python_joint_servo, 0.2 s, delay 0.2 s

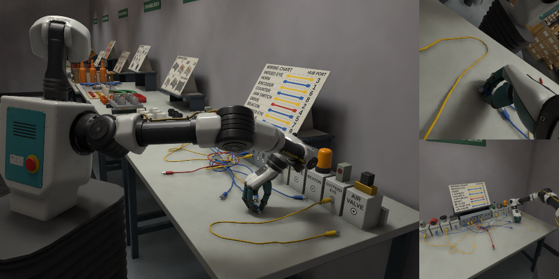R joints -25 104 65 -45 96 25, 330 -530 15, 1 0 -100, -58 82 -1, 10, tips 14 31 125, 24 57 125, 6 56 125, -10 40 64, -21 39 58. Torso joints 193. Base. Camera -592 -744 522, 88 37 -29, 39 -92 3
arm.servo_j([-0.438, 1.819, 1.139, -0.789, 1.676, 0.429])
arm.gripper.move(0.010)
arm.move_thumb(0.014, 0.031, 0.125)
arm.move_index(0.024, 0.057, 0.125)
arm.move_middle(0.006, 0.056, 0.125)
arm.move_ring(-0.010, 0.040, 0.064)
arm.move_little(-0.021, 0.039, 0.058)
torso.move(0.193)
base.move(0.000, 0.000, 0.000)

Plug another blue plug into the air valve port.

arm.servo_j([-0.407, 1.809, 1.145, -0.807, 1.699, 0.445])
arm.gripper.move(0.000)
arm.move_thumb(0.017, 0.056, 0.116)
arm.move_index(0.022, 0.048, 0.122)
arm.move_middle(0.005, 0.046, 0.120)
arm.move_ring(-0.010, 0.040, 0.060)
arm.move_little(-0.020, 0.040, 0.055)
